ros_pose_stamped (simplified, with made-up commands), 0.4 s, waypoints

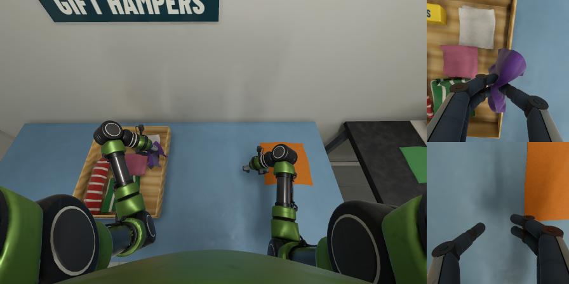R 415 -205 101, 9 -1 -100, 0 -100 1, 42, tips 0 -30 146, 12 29 146, -12 29 146. L 474 298 198, 17 -1 -99, 1 -100 1, 0, tips 0 6 143, 12 -7 145, -12 -8 145. Base. Head 0 60. Camera 99 1 950, 49 0 -87, 0 -100 0
right_pose: {position: {x: 0.4154, y: -0.2048, z: 0.1014}, orientation: {x: 0.999, y: 0.002, z: 0.045, w: 0.003}}
right_gripper: {position: 0.0418}
right_thumb: {thumb_x: 0.0000, thumb_y: -0.0300, thumb_z: 0.1456}
right_index: {index_x: 0.0115, index_y: 0.0289, index_z: 0.1465}
right_middle: {middle_x: -0.0115, middle_y: 0.0290, middle_z: 0.1465}
left_pose: {position: {x: 0.4740, y: 0.2982, z: 0.1980}, orientation: {x: 0.997, y: 0.004, z: 0.083, w: 0.003}}
left_gripper: {position: 0.0000}
left_thumb: {thumb_x: 0.0000, thumb_y: 0.0064, thumb_z: 0.1427}
left_index: {index_x: 0.0115, index_y: -0.0075, index_z: 0.1451}
left_middle: {middle_x: -0.0115, middle_y: -0.0082, middle_z: 0.1451}
base: {forward: 0.0000, left: 0.0000, turn_left: 0.000}
head: {pan: -0.001, tilt: 1.052}

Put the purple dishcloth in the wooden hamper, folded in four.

right_pose: {position: {x: 0.4156, y: -0.2048, z: 0.1013}, orientation: {x: 0.999, y: 0.002, z: 0.045, w: 0.003}}
right_gripper: {position: 0.0421}
right_thumb: {thumb_x: 0.0000, thumb_y: -0.0295, thumb_z: 0.1455}
right_index: {index_x: 0.0115, index_y: 0.0284, index_z: 0.1464}
right_middle: {middle_x: -0.0115, middle_y: 0.0288, middle_z: 0.1465}
left_pose: {position: {x: 0.4765, y: 0.3005, z: 0.1594}, orientation: {x: 1.000, y: 0.004, z: 0.025, w: 0.001}}
left_thumb: {thumb_x: 0.0000, thumb_y: -0.0006, thumb_z: 0.1397}
left_index: {index_x: 0.0115, index_y: -0.0011, index_z: 0.1425}
left_middle: {middle_x: -0.0115, middle_y: -0.0012, middle_z: 0.1422}
base: {forward: -0.0001, left: -0.0001, turn_left: 0.000}
head: {pan: -0.002, tilt: 1.051}
